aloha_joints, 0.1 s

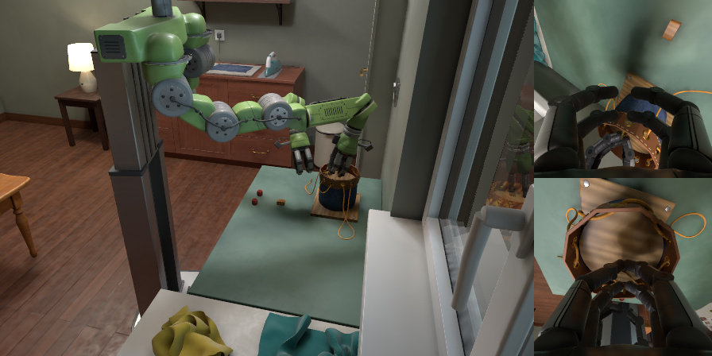R joints -18 53 30 11 59 -141 162, 595 -10 949, -28 -1 -96, 3 -100 0, 0, tips 19 -3 147, 18 7 148, -18 10 148, -18 -7 148. L joints -15 -29 80 61 62 -112 -27, 487 -22 941, 20 -49 -85, -4 86 -51, 14, tips 18 17 130, 18 -14 130, -18 -14 130, -18 13 130. Torso joints 709. Base. Camera 381 -1290 1638, -2 87 -49, 100 3 0
[-0.267, -0.504, 1.401, 1.070, 1.074, -1.959, -0.473, 0.11, 0.018, 0.017, 0.130, 0.018, -0.014, 0.130, -0.018, -0.014, 0.130, -0.018, 0.013, 0.130, -0.314, 0.925, 0.516, 0.198, 1.032, -2.453, 2.820, 0.00, 0.019, -0.003, 0.147, 0.018, 0.007, 0.148, -0.018, 0.010, 0.148, -0.018, -0.007, 0.148, 0.709, 0.000, 0.000, 0.000]

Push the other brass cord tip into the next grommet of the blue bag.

[-0.255, -0.458, 1.353, 1.039, 1.062, -1.920, -0.516, 0.11, 0.018, 0.016, 0.130, 0.018, -0.015, 0.130, -0.018, -0.015, 0.130, -0.018, 0.015, 0.130, -0.313, 0.918, 0.500, 0.214, 1.018, -2.434, 2.806, 0.00, 0.019, 0.008, 0.142, 0.018, -0.009, 0.140, -0.018, -0.008, 0.140, -0.018, 0.011, 0.139, 0.709, 0.000, 0.000, 0.000]
